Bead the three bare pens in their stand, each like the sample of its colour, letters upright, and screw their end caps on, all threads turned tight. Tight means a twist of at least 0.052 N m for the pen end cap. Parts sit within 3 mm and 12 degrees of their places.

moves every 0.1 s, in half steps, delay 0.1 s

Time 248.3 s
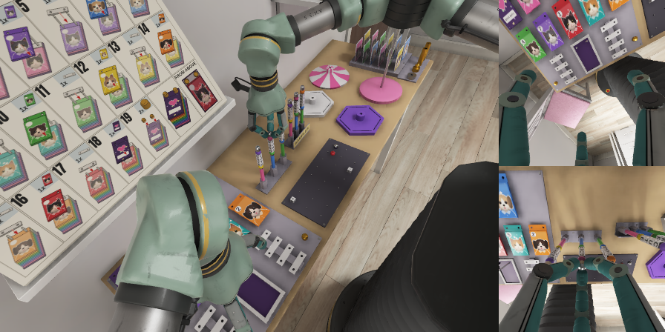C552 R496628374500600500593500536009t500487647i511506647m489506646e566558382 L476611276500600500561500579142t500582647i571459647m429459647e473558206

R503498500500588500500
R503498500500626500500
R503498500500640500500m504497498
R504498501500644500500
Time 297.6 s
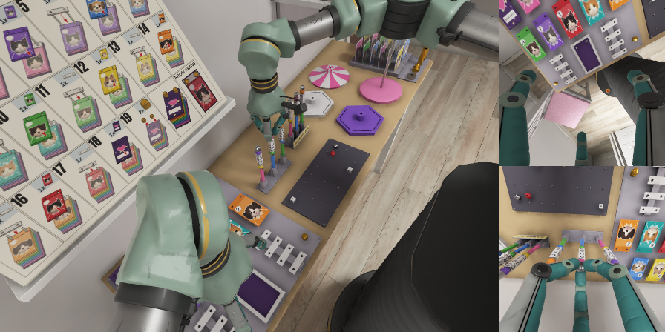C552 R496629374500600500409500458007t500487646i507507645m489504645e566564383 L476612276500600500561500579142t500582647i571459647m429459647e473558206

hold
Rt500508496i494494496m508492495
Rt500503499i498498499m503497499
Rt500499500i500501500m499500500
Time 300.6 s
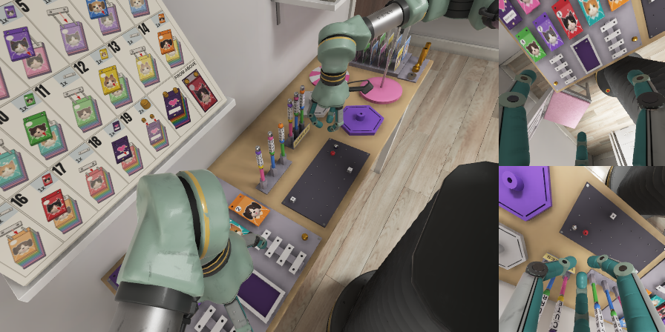C552 R539645392500600500445500416020t500482646i516509647m484509646e605569404 L477611276500600500561500579142t500582647i571459647m429459647e473558206

R561602522500464500500
R541590514500464500500
R523572507500466500500
R510546504501474498500
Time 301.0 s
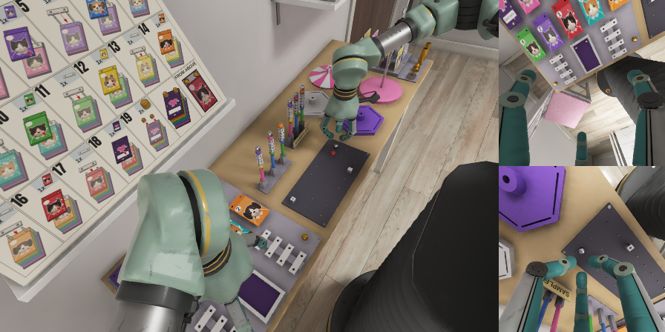C552 R547659395500600500460500408020t500482646i516509647m484509646e614577405 L477611276500600500561500579142t500582647i571459647m429459647e473558206

hold
hold
hold
hold
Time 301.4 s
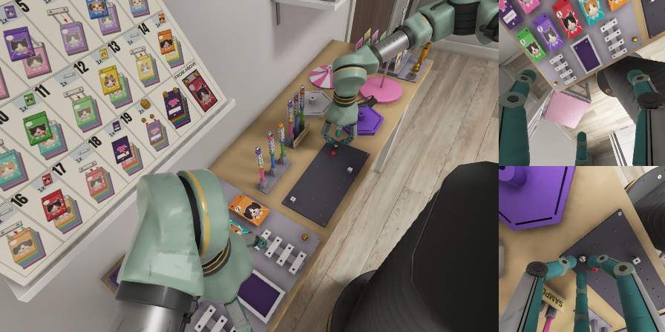C552 R548665396500600500471500404020t500482646i516509647m484509646e613580405 L476611276500600500561500579142t500582647i571459647m429459647e473558206

hold
hold
R500496497
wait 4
R500510497
R498522496e491510498
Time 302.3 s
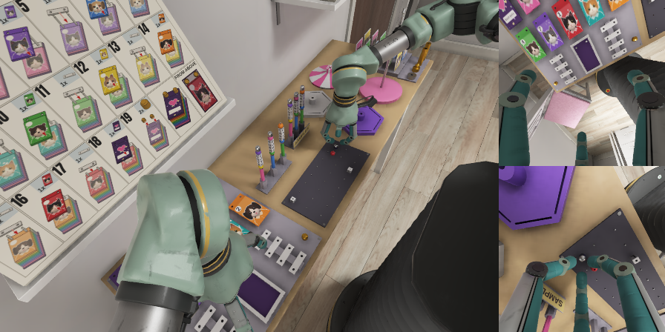C552 R548665395501600500471500404020t500482646i516509647m484509646e613580405 L477611276500600500561500579142t500582647i571459647m429459647e473558206

R498534496e487516497
R500536497e487516497
R501532498
R503524500
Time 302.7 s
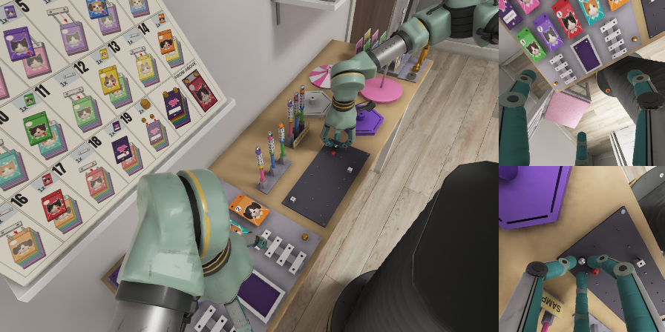C552 R548669395500600500471500404020t500482646i516509647m484509646e612582405 L476611276500600500561500579142t500582647i571459647m429459647e473558206

hold
R501504498
hold
hold
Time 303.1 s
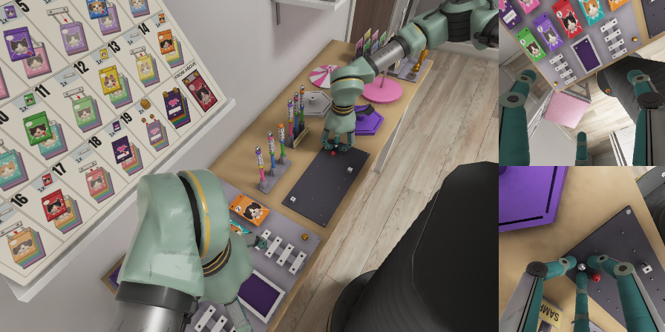C552 R548672395501600500471500404020t500482646i516509647m484509646e611583405 L477611276500600500561500579142t500582647i571459647m429459647e473558206

Rt500504500i495498500m503498500
hold
Rt500504500i495498500m504498500
Rt500504500i496497500m504498500
Rt500504500i496497500m504498500
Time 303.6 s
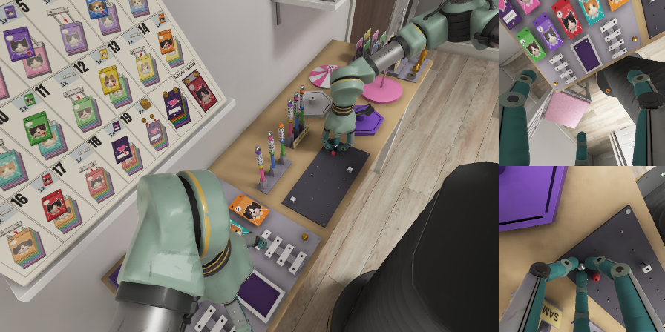C552 R548672395501600500471500404013t500485646i512507647m487507646e611584405 L476611276500600500561500579142t500582647i571459647m429459647e473558206

Rt500501500i499499500m501500500
Rt500503498i495497497m504498497
Rt500504497i494497496m505497496
R503492500500496500500m505497497
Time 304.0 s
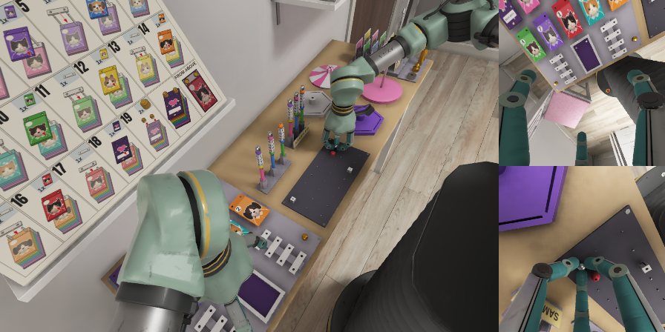C552 R548672395501600500471500404010t500486647i511506647m488507647e611583405 L477611276500600500561500579142t500582647i571459647m429459647e473558206

R503476500499492502500
R501460498499482502500
R497450497502468501500
R493446496500458500500
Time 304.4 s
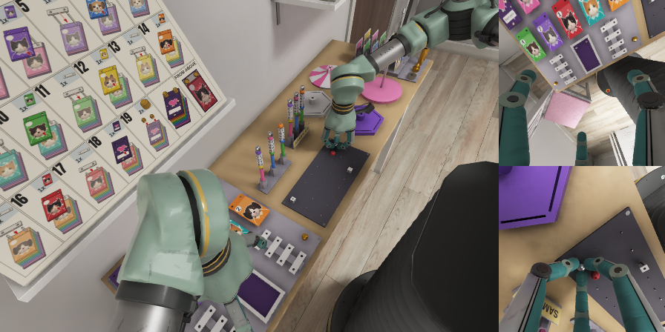C552 R548670395500600500475500403009t500487646i510506646m489506646e612582405 L476611276500600500561500579142t500582647i571459647m429459647e473558206

R488444495500450500500
R484440494500448500500
R478438491500448500500
R474438490500448500500
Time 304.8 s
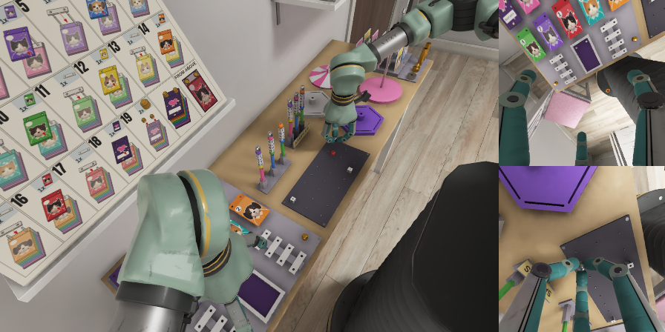C552 R546662395500600500498500400009t500487646i510506646m489506646e611577405 L477611276500600500561500579142t500582647i571459647m429459647e473558206

R471440491500448500500
R468440491500448500500i496496498m504497498
R465442491500448500500
R464444490500448500500
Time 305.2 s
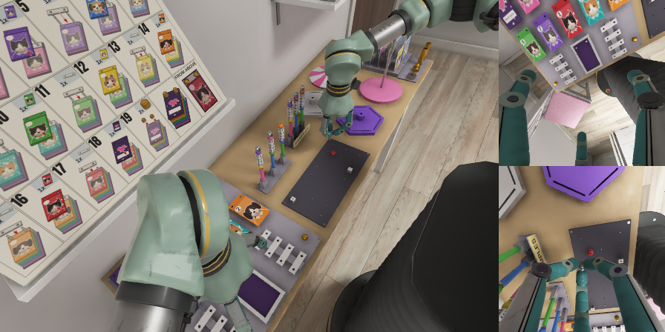C552 R542653394500600500526500404009t500487646i510506646m489506646e608571404 L476611276500600500561500579142t500582647i571459647m429459647e473558206

R462446488500446500500
R462446488500446500500
R461446487500448500500
R458448487500448500500
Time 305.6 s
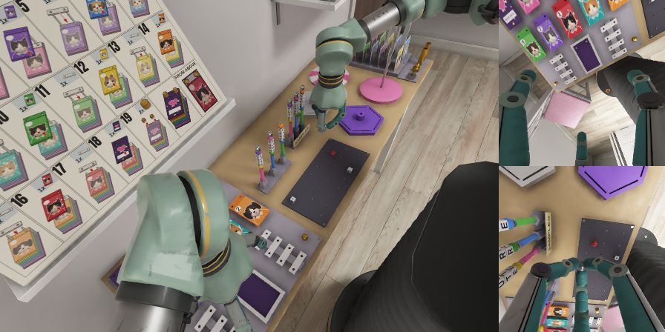C552 R536644392500600500553500415009t500487646i510506646m489506646e603565403 L476611276500600500561500579142t500582647i571459647m429459647e473558206

R458450487500448500500
R455452487500448500500
R455452487502448501500
R454454486499448502500
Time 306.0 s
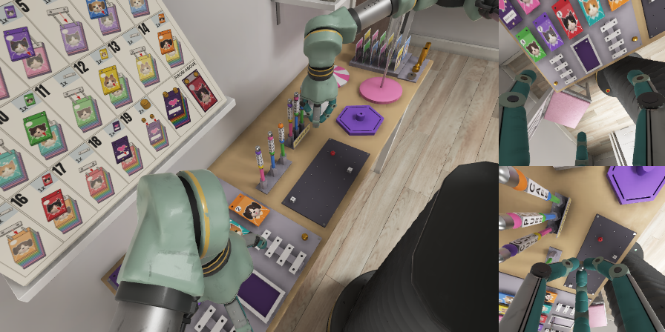C552 R529637391501600500574500433009t500487646i510506646m489506646e597560400 L476611276500600500561500579142t500582647i571459647m429459647e473558206

R454454486499448502500
R451458486500448500500
R449458485502446501500
R449462485502446501500
